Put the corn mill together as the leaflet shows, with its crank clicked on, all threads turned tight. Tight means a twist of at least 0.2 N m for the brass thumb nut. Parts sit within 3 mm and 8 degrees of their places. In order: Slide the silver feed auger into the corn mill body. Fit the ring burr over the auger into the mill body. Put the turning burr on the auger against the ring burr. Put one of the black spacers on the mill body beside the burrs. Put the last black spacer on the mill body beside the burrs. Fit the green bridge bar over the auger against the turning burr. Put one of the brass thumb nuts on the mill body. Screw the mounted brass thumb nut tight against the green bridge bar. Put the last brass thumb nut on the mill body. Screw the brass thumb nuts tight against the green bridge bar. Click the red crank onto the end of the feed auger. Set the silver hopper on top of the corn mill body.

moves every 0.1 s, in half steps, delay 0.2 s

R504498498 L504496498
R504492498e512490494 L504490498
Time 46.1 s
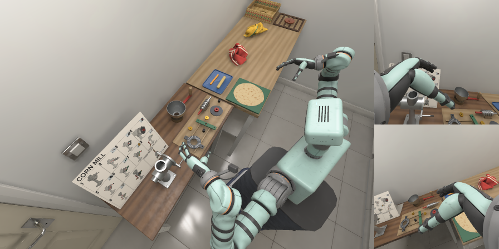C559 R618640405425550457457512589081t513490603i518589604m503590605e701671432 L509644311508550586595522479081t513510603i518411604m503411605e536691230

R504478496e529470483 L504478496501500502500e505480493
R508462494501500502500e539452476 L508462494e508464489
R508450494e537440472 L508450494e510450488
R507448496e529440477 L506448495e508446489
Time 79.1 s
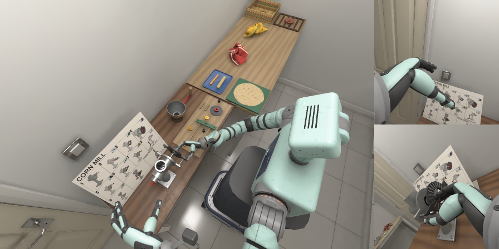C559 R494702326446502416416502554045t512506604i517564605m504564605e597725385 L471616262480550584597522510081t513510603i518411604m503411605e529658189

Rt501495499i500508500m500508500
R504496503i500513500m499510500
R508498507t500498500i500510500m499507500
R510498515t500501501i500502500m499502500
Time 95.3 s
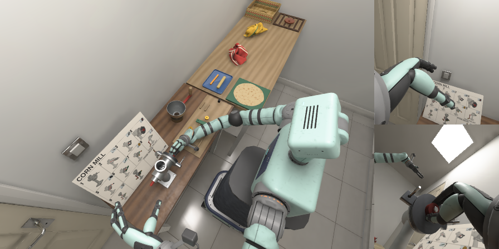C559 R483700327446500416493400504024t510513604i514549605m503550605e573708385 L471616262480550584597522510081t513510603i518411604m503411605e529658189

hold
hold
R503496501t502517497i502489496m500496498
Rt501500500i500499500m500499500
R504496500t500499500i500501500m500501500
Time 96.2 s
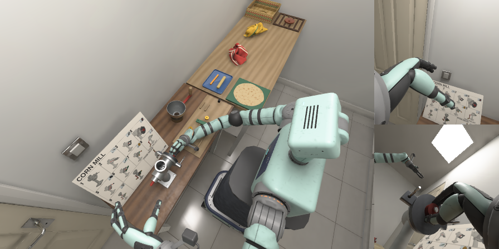C559 R483700327446500416493400504029t510509604i514551605m503551605e573708385 L471616262480550584597522510081t513510603i518411604m503411605e529658189

Rt502493500i500517500m500516501
Rt502495500i502515500m501514500
Rt501500501
Rt501504500m501503500
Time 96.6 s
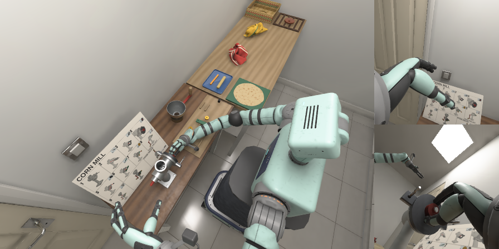C559 R483700327446500416493400504042t511506604i513561605m503561605e573708385 L471616262480550584597522510081t513510603i518411604m503411605e529658189

Rt501505500i503501500
Rm500501500
Rt500502500
R504496505
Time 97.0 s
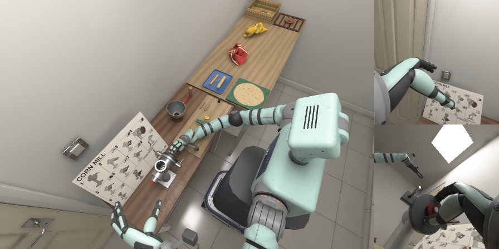C559 R483700327446500416493400504049t513507604i516569605m504569605e573708385 L471616262480550584597522510081t513510603i518411604m503411605e529658189

R510496511
R518498523501500497500e511496523
R526498534e520496537
R531498545508498494500e531494554
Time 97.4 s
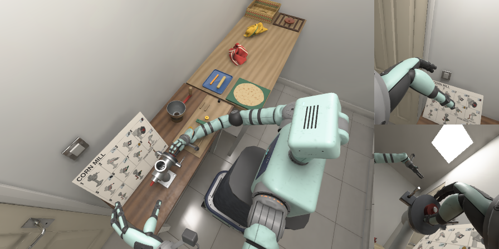C559 R483700328446500416493400504048t513509604i518569605m504570605e574708386 L471616262480550584597522510081t513510603i518411604m503411605e529658189

R537500553518498487500e540486574
R541500558525498479500e546466591
R544502559534496470500e545440598
R545504556541496465500e538412597
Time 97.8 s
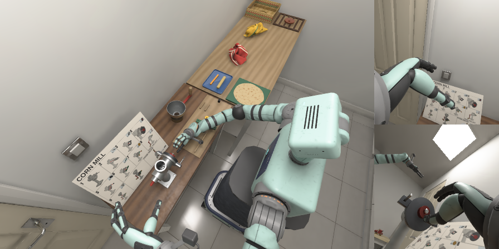C559 R489701337447510416487401497048t513509604i518569605m504570605e581706398 L471616262480550584597522510081t513510603i518411604m503411605e529658189

R543504557544496463500e529386586
R543506557546496462500e521372570
R545508556548496461500e517362554
R547514555549500463500
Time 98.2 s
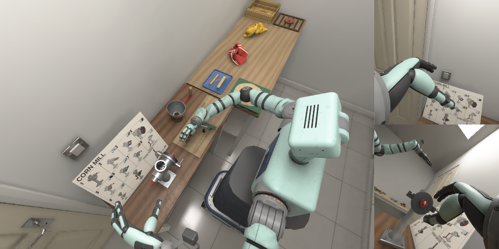C559 R499704350456546423463412469048t513509604i518569605m504570605e590688419 L471616262480550584597522510081t513510603i518411604m503411605e529658189

R552520557550502465500
R557526557553504467500
R559530558554506469500
R558536556553508472500
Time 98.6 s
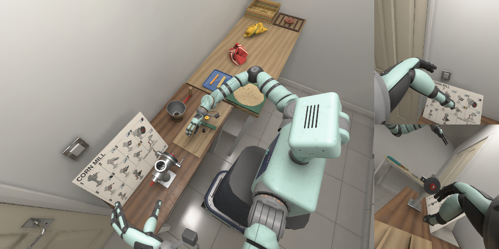C559 R509709363473580446442442443048t513509604i518569605m504570605e594660428 L471616262480550584597522510081t513510603i518411604m503411605e529658189

R554540552551508473500
R546540544544506476500
R535540534533504482500
R522536523523502489500
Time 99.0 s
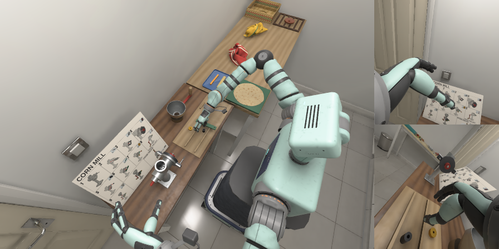C559 R522718376490598482429480432048t513509604i518569605m504570605e594635424 L471616262480550584597522510081t513510603i518411604m503411605e529658189

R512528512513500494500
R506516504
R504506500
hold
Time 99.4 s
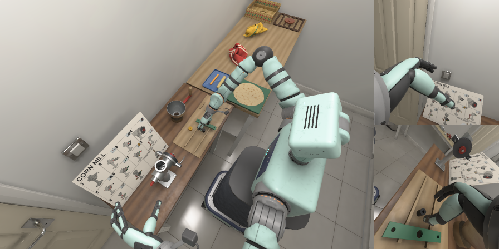C559 R527726382499600499426499433048t513509604i518569605m504570605e588628419 L471616262480550584597522510081t513510603i518411604m503411605e529658189

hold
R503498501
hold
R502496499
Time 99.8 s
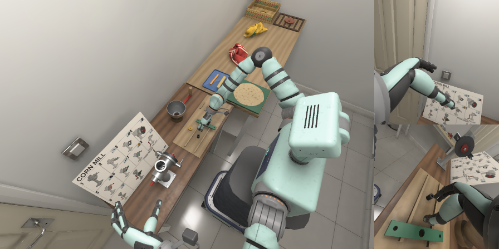C559 R528727382499600500426499432048t513509604i518569605m504570605e588629419 L471616262480550584597522510081t513510603i518411604m503411605e529658189

R493492490500498500500
R483488479502496499500
R469486464502492499500
R459486453500490500500
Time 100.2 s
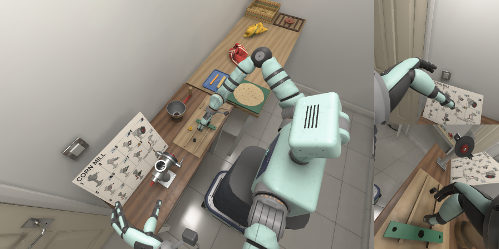C559 R527727381499600500427499432048t513509604i518569605m504570605e587628418 L471616262480550584597522510081t513510603i518411604m503411605e529658189

R459492453500492500500
R468502462500492500500
R482510477
R496512491
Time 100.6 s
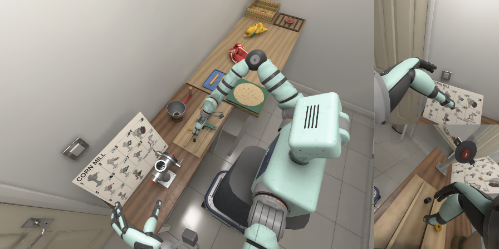C559 R519725372500600500431501427048t513509604i518569605m504570605e578627410 L471616262480550584597522510081t513510603i518411604m503411605e529658189

hold
R503500501
hold
hold
